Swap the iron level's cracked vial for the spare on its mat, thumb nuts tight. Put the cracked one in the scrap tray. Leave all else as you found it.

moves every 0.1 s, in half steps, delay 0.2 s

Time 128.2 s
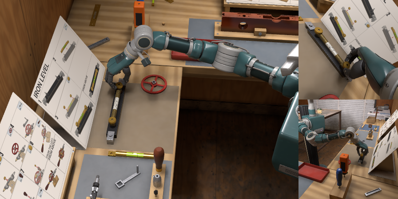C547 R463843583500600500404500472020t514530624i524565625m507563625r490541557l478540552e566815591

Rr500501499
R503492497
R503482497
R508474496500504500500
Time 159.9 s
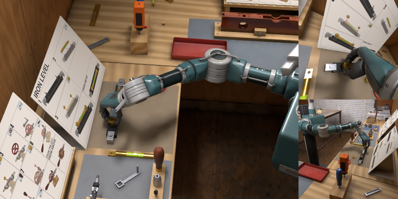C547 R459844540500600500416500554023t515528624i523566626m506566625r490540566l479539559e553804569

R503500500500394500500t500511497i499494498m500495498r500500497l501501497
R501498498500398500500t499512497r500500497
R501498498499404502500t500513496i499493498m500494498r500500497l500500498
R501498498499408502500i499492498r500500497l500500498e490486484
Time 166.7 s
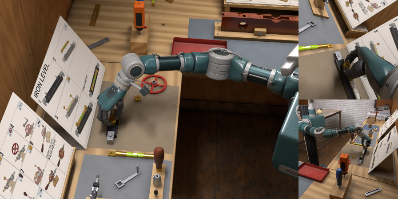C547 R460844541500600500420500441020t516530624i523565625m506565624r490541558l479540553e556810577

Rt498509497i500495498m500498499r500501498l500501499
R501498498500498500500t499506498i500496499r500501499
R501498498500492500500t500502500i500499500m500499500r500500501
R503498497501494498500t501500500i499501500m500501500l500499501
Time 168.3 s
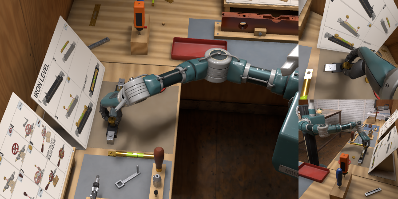C547 R459844540500600500417500556024t515527625i524566626m506565627r490541566l479539559e553804569

R504500498500396500500t501515496
R504500498499398502500t500515496m500492497r500500497l501501497
R501500498499402502500i498491497r500500497
R501500498500404500500l500500498e492486485
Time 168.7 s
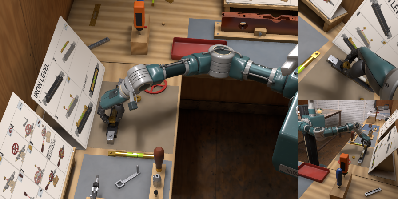C547 R460844540501600500400501494020t516530624i524564626m506565625r490540563l479539557e557808579

R503500497500422500500t500507498i499495499m500496499r500500499l500500499
R503498497499450502500t501500500i500501500m500500501r500500502l500500501
R503500497499492502500t500499500i500501500m500501500r500500502
R503500497500542500500t500499500i500502500m500502499e509492521
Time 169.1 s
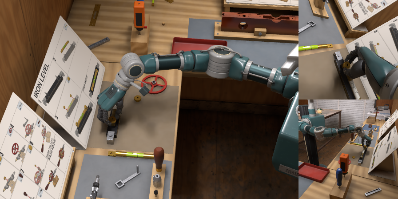C547 R459844541500600500420500440021t515529624i524564626m506565626r490540561l479540555e556808577

R503500497501578498500t500499500i500503500m500502499
R503498497500592500500t501498500i500503500m500503500
R501498498499594502500t501497500i500504500m500503500e495488496
R500498497499596502500t500503500i500496500m500497500r500500504l500499504
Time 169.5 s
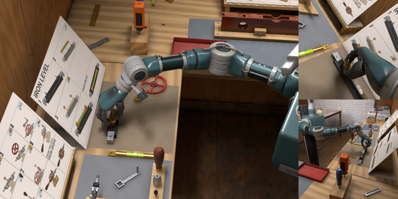C547 R460844541500600500406501467025t515527624i524568626m506567625r491540562l479540556e558806580

R501500496498606499500t499505500i500494500m500495500
R501500496500612500500i499494500
R501498496502580501500t500499500i499499499m500495500
R501500496502530501500t502505499i499496499m500498499
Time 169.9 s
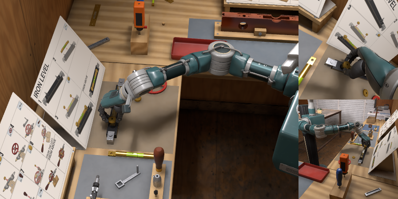C547 R460844541500600499406501535023t514528625i525566626m506566625r491540566l479539559e556803577

R503500500501466498500t503511497i499494498m500496498r500500497l500501498
R503500500500422497500t503518495i499492498m500493497l501500497
R503498500501400498500i499492498m500493497r500500497l501500497
R503498497500398500500i499491497r499500497l501500497
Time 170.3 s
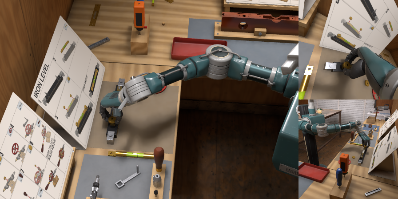C547 R460844540500600500409500542021t515529624i524565626m506564625r491540565l479539559e554802572

R503500497500400500500
R503500497498404499500r500500497l500500498e499508502
R501498496499408502500t500514496l500500498
R502498494499426502500t500507498i499495499m500497499r500500499l500500499
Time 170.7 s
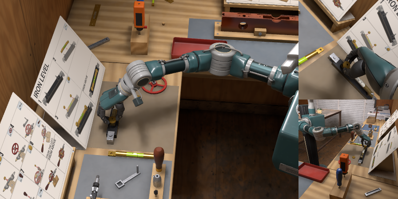C547 R460844541500600501403501475020t515530624i524565625m506564625r490540561l479539555e558807580

R502500494497452500500t501500500i500500501m500500501r500500501l500500501
R504500495500498500500t501499500i500501500m500501500
R503498497500548500500t501499500i500502500m500502500
R504498498500582500500t500499500i500503500m500502500e517480533
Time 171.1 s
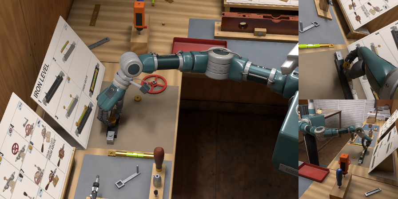C547 R459844541500600500423500436023t515528624i524566626m506565626r490540560l479539555e556808576

R501498498500594500500t500498500i500504500m500503500e505478512
R501500498500596500500t500497500m500503500e496494492
R500498494500600500500t500505500i500494500m500499500r500500505l500500505
R501502496500610500500i500494500m500499500
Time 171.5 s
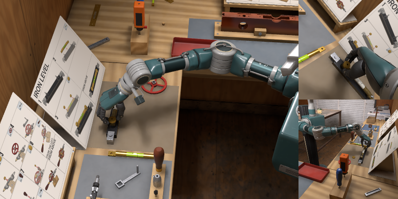C547 R460844541500600500401500485028t515526624i524570626m506569626r490540561l479539555e558805581

R501496496500606500500i500493500l500500503
R501498498502570501500t500502499i499497499m500499499
R500498500502518501500t501507498i499495499m500496499r500500499l500500499
R502500501501456498500t502514496i498492497m500493498r500500497l501500497
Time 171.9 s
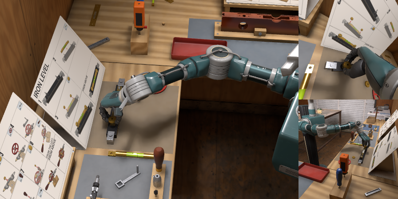C547 R460844540500600499415500552023t515529625i525565626m506568625r490540566l478539560e554803572

R503498503501414498500t503516496e523514556
R503498503500398500500t502515496r500500497l501501497e525512558
R503498500500396500500t500515495i499492498m500495498r500500497
R501498498499400502500l500500498
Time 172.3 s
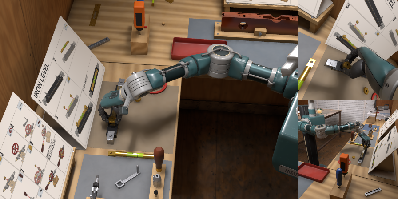C547 R460844540501600500402501522020t517530624i524564625m506565625r490540563l479539557e555804575

R501500498499404502500r500500497l500500498e495520496
R501498498499410502500l500500498
R500498497499438502500t499514496i498491497r500501497l500501498
R501498496499472502500
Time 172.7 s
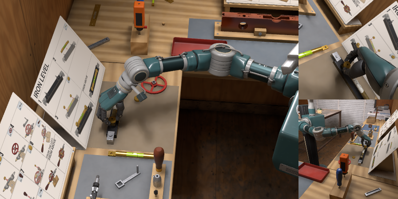C547 R460844541500600500410501456020t517531624i524565626m506566625r491540560l479540554e558807580

hold
Ri499492498r499501499l500501498
Rt498510497i499494498m500497499
R503498497500496500500t499506498i499497499m500499499l500500499
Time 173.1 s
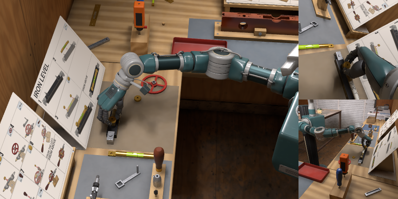C547 R460844541500600500420500440020t516530624i524564625m506565625r491541557l479541552e556809577

R503498497500488500500t500501500i499500500m500499500r501499501l500499501
R501498498500502500500t501499500i500501500m500501500
R501496498500542500500t500499500i500501500m500501500
R503496500501578498500t500499500i500502500m500502500e518480531
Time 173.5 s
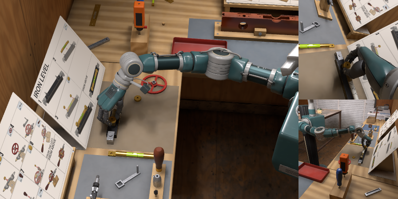C547 R460844540500600500423500436022t516529624i524565626m506566625r491541557l478541552e556809576

R503498497500592500500t500498500i500502500m500503500e509478518
R503500497500596500500t500497500i500503500e497498495
R501498496499600502500t499504500i500499500m500497501r499500508l501499508
R501502496500612500500
